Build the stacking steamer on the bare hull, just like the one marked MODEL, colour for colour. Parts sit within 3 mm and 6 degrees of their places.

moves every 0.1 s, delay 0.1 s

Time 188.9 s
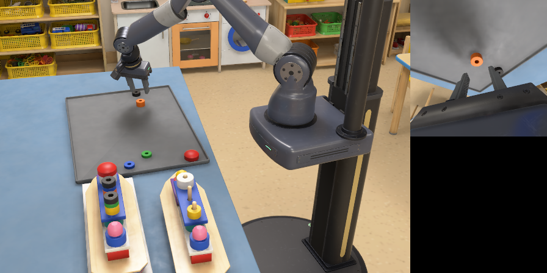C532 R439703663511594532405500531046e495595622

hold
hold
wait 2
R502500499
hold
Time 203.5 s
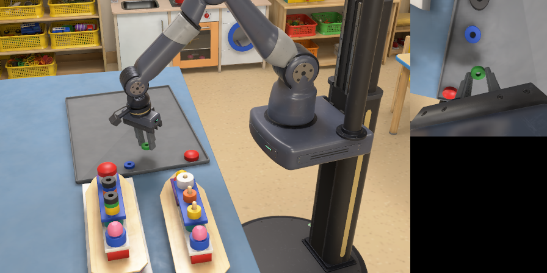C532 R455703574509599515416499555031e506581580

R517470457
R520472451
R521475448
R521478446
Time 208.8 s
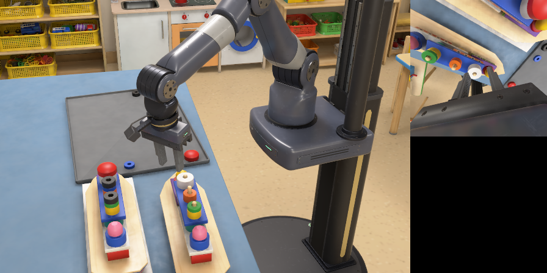C532 R474674509509599514416500555040e522581555

R468512558
R469514557500500500506
R470515557
R470518556
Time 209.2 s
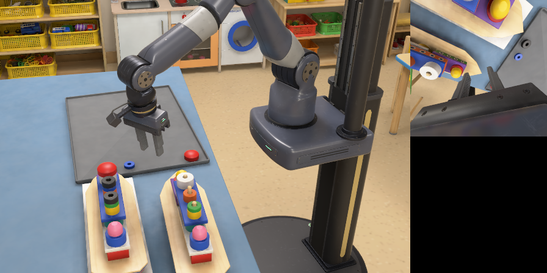C532 R459681533510599514416501555046e515580565

R470521554501500501500
R472524551
R476526545
R481529536
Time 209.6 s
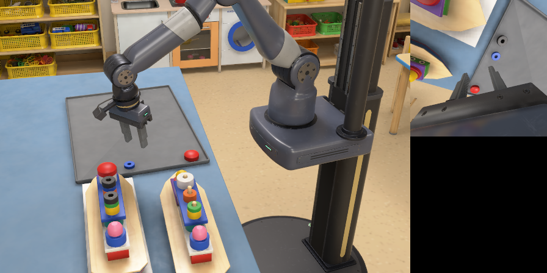C532 R447691555510599514416500555046e505584573

R486530527
R491528518
R495521509
R499512503
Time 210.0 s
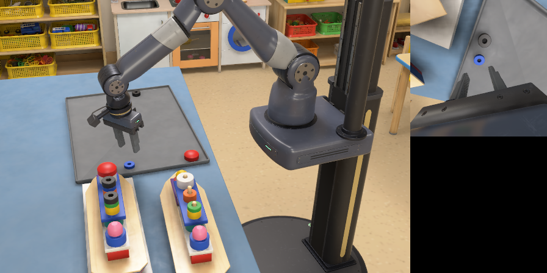C532 R442703563509598514416500555046e498590576

hold
R501500500
hold
hold
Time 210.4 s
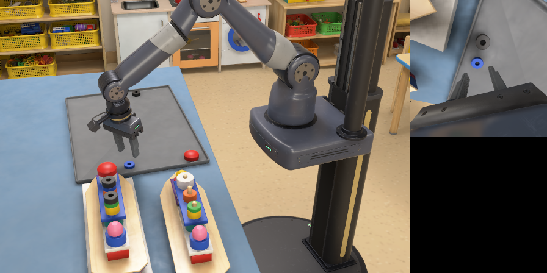C532 R442704563509598515416500555046e498591575

R501507500
R501514500
R500519501
R501521501
R501517501
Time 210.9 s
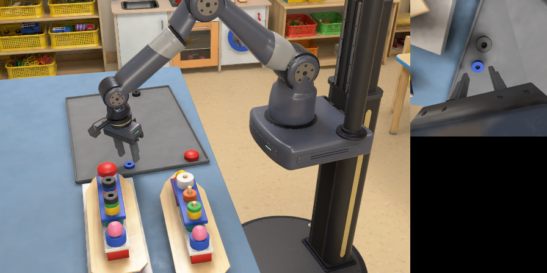C532 R442711563509598515416500555046e494595574

R501511500
hold
hold
R501499501
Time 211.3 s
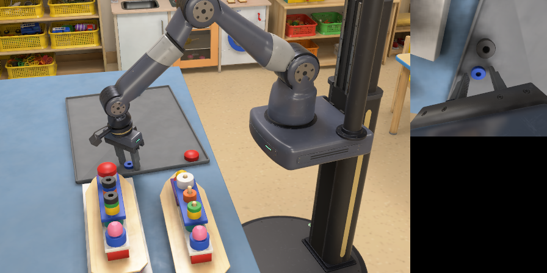C532 R442715563509599515416500555046e493597574

hold
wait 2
R501499501500500500474
hold
hold
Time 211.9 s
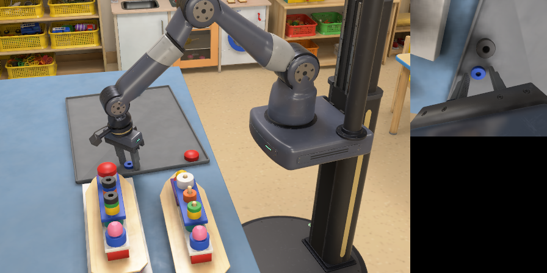C532 R442715563509598515416500555032e493597574

R500500500
hold
hold
R501495501
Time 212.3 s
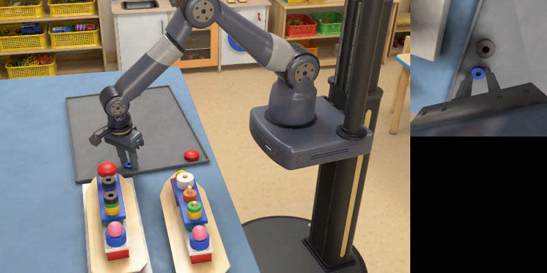C532 R442715563509598515416500555030e493597574

R501487500
R501476500
R502468499
R506465494
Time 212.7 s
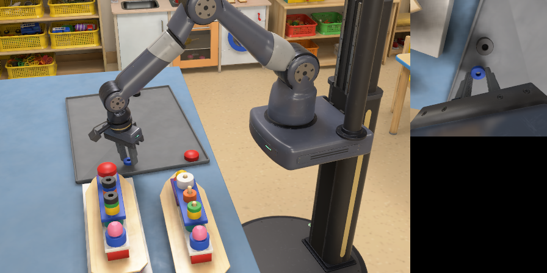C532 R442706563509599515416500555030e497592575

R510464486
R516466477
R522468468
R526470460
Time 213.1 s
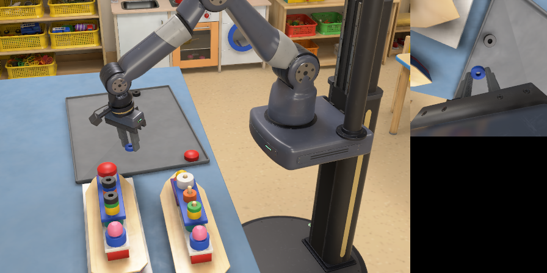C532 R447693555509599515416499555030e506584572

R529472455
R531475454
R532477452
R532479451
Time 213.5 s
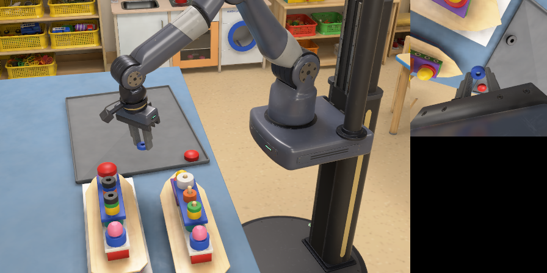C532 R462681533509598515416499555030e516579565

R531481451
R532482451
R532483451499500499500
R532485451
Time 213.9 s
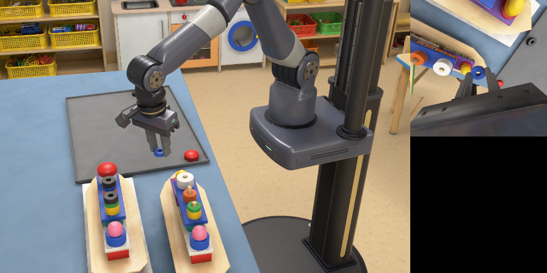C532 R474674514509598515416499555030e524578557

R531488453
R528494458
R523502466
R516509477
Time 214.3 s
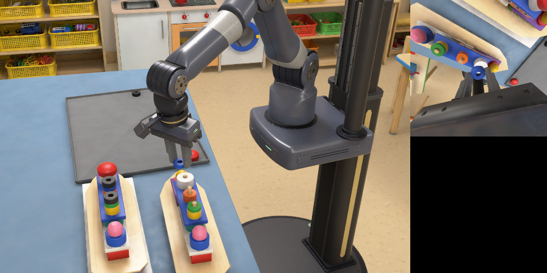C532 R487670494509598515416500555030e528582548

R508511489
R503509496
R501504500
hold
